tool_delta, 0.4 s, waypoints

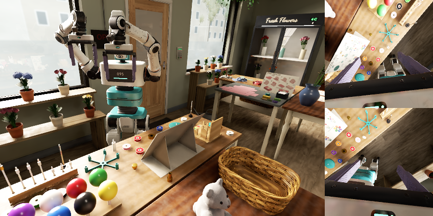R -471 179 1099, 0 100 0, -100 0 5, 128. L -211 212 911, 0 100 0, -100 0 5, 128. Base. Camera 733, 1 38 92, 100 -3 0

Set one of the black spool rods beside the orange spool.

R500499500 L499498501 B527503633
